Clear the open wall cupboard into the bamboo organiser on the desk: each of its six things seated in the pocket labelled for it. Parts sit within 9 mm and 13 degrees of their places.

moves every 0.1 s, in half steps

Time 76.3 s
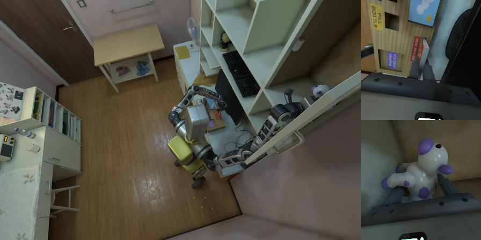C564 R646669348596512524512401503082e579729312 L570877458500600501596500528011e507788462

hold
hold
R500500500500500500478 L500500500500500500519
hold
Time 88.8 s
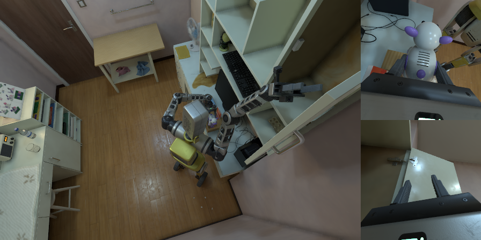C564 R596613332518416449402481498053e559726363 L549869431518571432404498473068e470813459

R581524510517470516495 L507570503507498499500
R576528512517472516500 L503538503503498499500
R565528512515474515500 L500512500
R539518506510484511500
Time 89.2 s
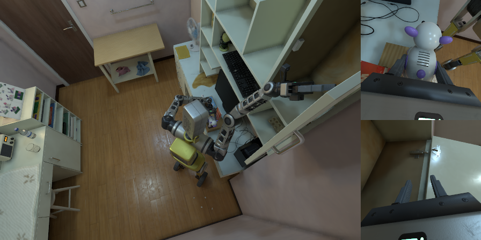C564 R613619334539426445408471474048e560724360 L550879432519573435404500472068e472817457

hold
hold
hold
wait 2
L499498502
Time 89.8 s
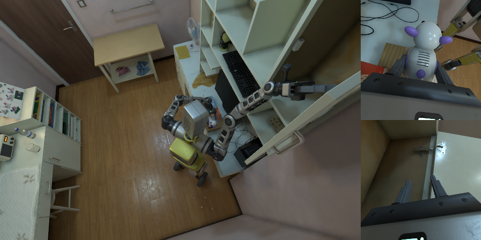C564 R615620334542428445409469472048e560724359 L550879432519573434404500472068e472817457

L501496503
hold
hold
hold
R526516505508488506500 L501506498
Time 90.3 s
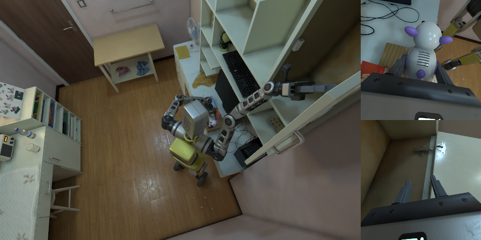C564 R615620334542428445409469472048e560724359 L550879432519573434404500472068e472817457

R551532510517476512500 L501514498501502498500
R555538509519474515500 L501516498
R547538508521474516500 L501514498
R541540507521474516500 L498514499
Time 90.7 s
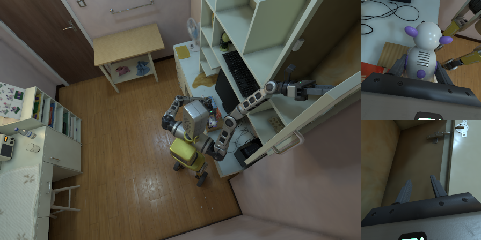C564 R626627336559441445420466451048e560723358 L551882432519573435404501473068e473819456

R538542508521474516500 L498512499
R536542507521474516500 L500512500
R534542507520476518497 L500512500
R530542507520476518500
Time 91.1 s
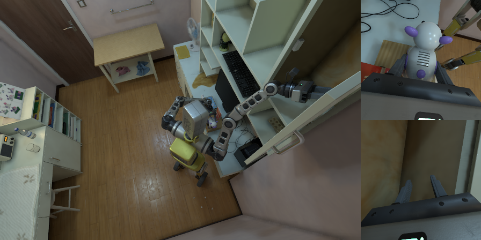C564 R634637338576458450436466431045e557722356 L550885432519573435404501473068e473820455

R525542507523476517500
R524544506523476517500
R524544506523476517500e483490479
R521542507523478517500e485492476
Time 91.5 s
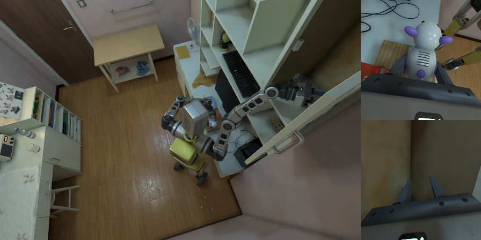C564 R639646340589477459454473415045e554720353 L550885432519573434404501473068e473820455

R522544505523478517500e487492479
R523544508523476517500e489494480
R523544508523476517500e493494477
R523546508523478517500e495494476
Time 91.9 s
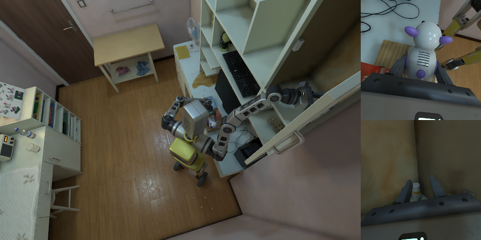C564 R644656341596495474473484405045e551718348 L550885432519573434404501473068e473820455

R525546507521478516500
R533546508521476516500
R537542506521478516500e518498484
R525526503513488510500
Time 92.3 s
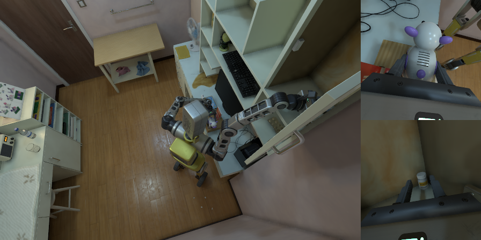C564 R651666343599510491491499400045e553717344 L550885432519573435404501473068e473820455

hold
hold
hold
hold
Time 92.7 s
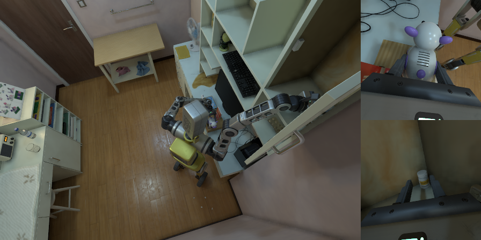C564 R652667343599512492492500400045e553717344 L550885432519573434404501473068e473820455

hold
L500502500
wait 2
R521504498500498500500
R543508497
R553512495
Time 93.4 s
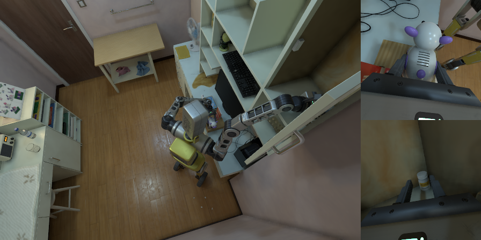C564 R657668343599512493493500400045e557718343 L550885432519573434404501473068e473820455

R548508495500498500500
R535504496
R525504498
R513502499
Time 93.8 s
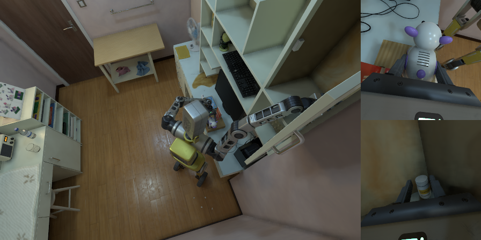C564 R665669342599512494494500400045e566719341 L550885432519573434404501473068e473820455

hold
hold
R500500500500500500479 L500502500500500500518
hold
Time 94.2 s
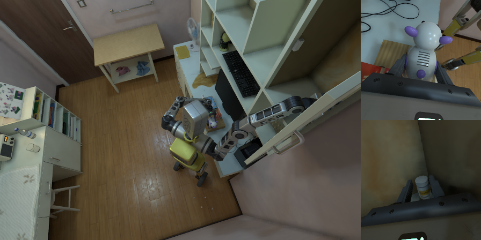C564 R665670342599512494494500400031e566719341 L550885432519573434404501473068e473820455

hold
hold
R497498501500500500491 L501496503
R479494504 L496478518
